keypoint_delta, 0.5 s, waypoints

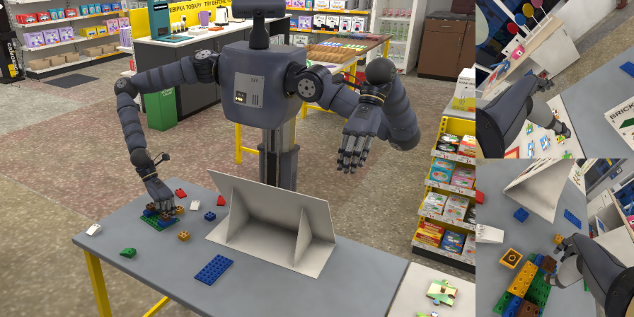R -284 850 1246, -2 100 -3, 75 0 -66, 33, tips 15 14 125, 15 80 125, 7 43 74, -10 40 66, -21 39 60. L 275 464 907, 0 100 0, 56 0 83, 96, tips 15 12 123, 21 -106 124, 4 -106 125, -13 -107 122, -28 -104 102. Base. Camera 907, -1 45 89, 100 2 0

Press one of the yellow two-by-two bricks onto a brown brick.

R500484500505501495495501504t500504500i500498500m499500500r501500500l500499500 L500500500 B500500500
